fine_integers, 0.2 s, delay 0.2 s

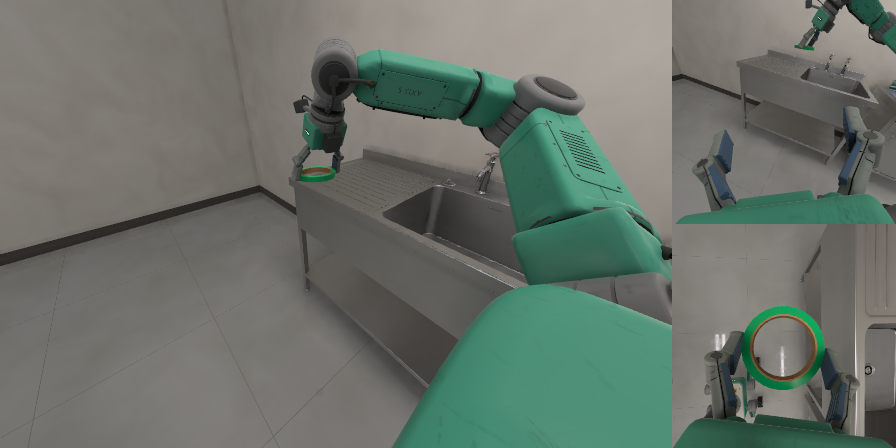R 510 -393 395, 40 -12 -91, -26 -97 1, 89. L 440 117 351, 28 -94 -17, -87 -33 37, 116. Base. Head -45 32. Camera 109 -61 570, 60 -60 -53, -70 -71 0
51008,-39296,39512,29823,-3873,6536,8855,43954,11726,35063,16894,-8078,10517,11600,0,0,0,-7782,5505

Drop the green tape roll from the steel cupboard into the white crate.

50940,-39342,39557,29869,-3903,6610,6979,43853,11699,35115,16899,-8083,10531,11599,2484,1302,140,-7757,5514
